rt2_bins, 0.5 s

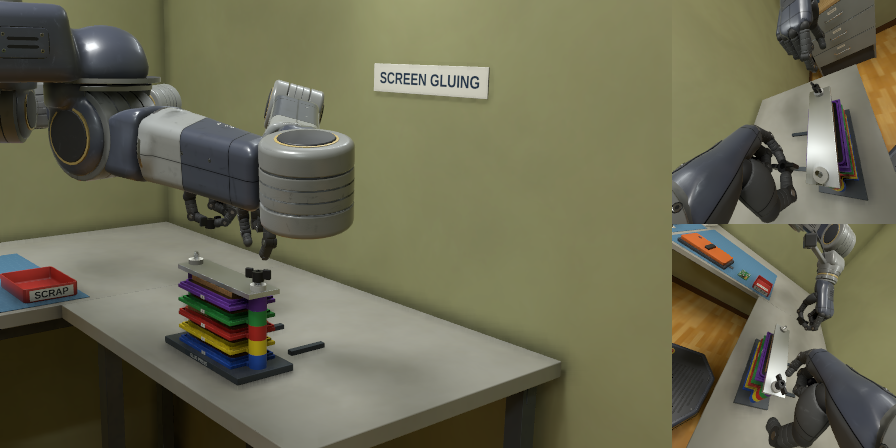R 335 -136 216, 0 0 -100, 26 97 0, 43, tips 15 8 119, 15 87 120, 6 44 74, -10 40 66, -22 40 59. L 397 98 196, 0 0 -100, -53 85 0, 4, tips 18 -33 106, 19 -60 108, 7 -45 63, -10 -43 56, -22 -42 51. Base. Camera -307 -1133 500, 61 77 -20, 79 -62 2

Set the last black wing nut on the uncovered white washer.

0 128 128 128 128 128 128 141 128 128 128 128 128 128 128 128 128 128 128 128 128 128 128 107 126 108 128 127 107 255 128 128 128 128 128 128 128 128 128 128 128 128 128 128 128 128 128 128
